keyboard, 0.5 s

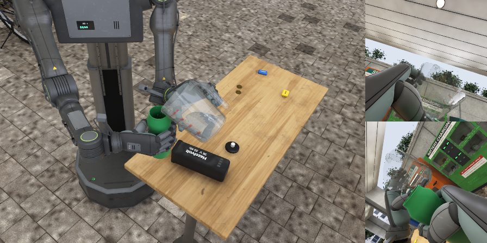R -3 699 697, 61 0 80, 80 0 -61, 19, tips 19 34 145, 25 75 147, 6 67 147, -15 74 143, -33 97 129. L 71 591 627, 22 -3 -97, -59 79 -16, 107, tips 16 5 147, 25 -121 148, 5 -117 150, -15 -114 145, -34 -116 126. Camera 1042, 5 71 70, 100 -6 0

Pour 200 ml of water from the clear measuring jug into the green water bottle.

R> x15 L> r3 i5 j11 x15
